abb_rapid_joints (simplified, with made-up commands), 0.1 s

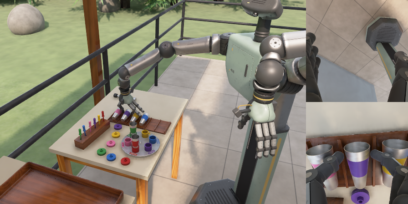R joints 83 29 -126 40 -64 20 -37, 625 -436 40, -8 -10 -99, -82 57 0, 45, tips 0 -32 145, 23 103 129, 0 31 147, -23 103 129. L joints 15 137 -6 125 -70 43 -146, 337 448 437, 0 0 -100, 0 -100 0, 126, tips 0 76 145, 23 -74 147, 0 -74 147, -23 -74 147. Torso joints 790. Base. Camera 834 1042 974, -22 -84 -50, -97 24 1
T_ROB_R: MoveAbsJ [83.0,28.6,-125.8,40.4,-64.0,19.8,-36.9], v10, fine, tool0;
T_ROB_R: g_MoveTo 45.0;
T_ROB_R: Set_thumb [0.0,-32.1,145.1];
T_ROB_R: Set_index [23.0,102.7,129.2];
T_ROB_R: Set_middle [0.0,30.6,146.5];
T_ROB_R: Set_ring [-23.0,102.7,129.2];
T_ROB_L: MoveAbsJ [15.2,136.9,-6.1,124.9,-70.0,43.4,-146.2], v10, fine, tool0;
T_ROB_L: g_MoveTo 126.1;
T_ROB_L: Set_thumb [0.0,75.7,144.9];
T_ROB_L: Set_index [23.0,-74.1,146.5];
T_ROB_L: Set_middle [0.0,-74.1,146.5];
T_ROB_L: Set_ring [-23.0,-74.1,146.5];
Set_torso [790.4];
Set_base [0.0,0.0,0.0];

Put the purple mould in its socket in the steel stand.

T_ROB_R: MoveAbsJ [82.3,28.1,-125.9,39.5,-63.5,20.0,-36.9], v60, fine, tool0;
T_ROB_R: Set_thumb [0.0,-32.4,145.1];
T_ROB_R: Set_index [23.0,101.9,129.4];
T_ROB_R: Set_middle [0.0,30.2,146.5];
T_ROB_R: Set_ring [-23.0,101.9,129.4];
T_ROB_L: MoveAbsJ [15.3,136.9,-6.2,124.9,-70.0,43.4,-146.2], v10, fine, tool0;
Set_base [-0.1,-0.1,0.0];
